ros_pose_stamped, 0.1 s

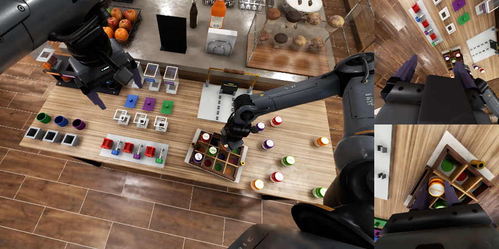R 287 -329 834, 0 0 -100, -97 24 0, 38. L 508 -49 1244, 0 0 -100, 0 -100 0, 94. Base. Camera 207 -36 1605, 32 -24 -91, -60 -80 0
right_pose: {position: {x: 0.2865, y: -0.3289, z: 0.8343}, orientation: {x: 0.618, y: -0.786, z: 0.001, w: 0.001}}
right_gripper: {position: 0.0378}
left_pose: {position: {x: 0.5079, y: -0.0494, z: 1.2439}, orientation: {x: -1.000, y: 0.000, z: 0.000, w: 0.000}}
left_gripper: {position: 0.0940}
base: {forward: 0.0000, left: 0.0000, turn_left: 0.000}

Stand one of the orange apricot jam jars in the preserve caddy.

right_pose: {position: {x: 0.2862, y: -0.3290, z: 0.8322}, orientation: {x: 0.618, y: -0.786, z: 0.001, w: 0.000}}
right_gripper: {position: 0.0279}
left_pose: {position: {x: 0.5081, y: -0.0494, z: 1.2437}, orientation: {x: -1.000, y: 0.000, z: 0.000, w: 0.000}}
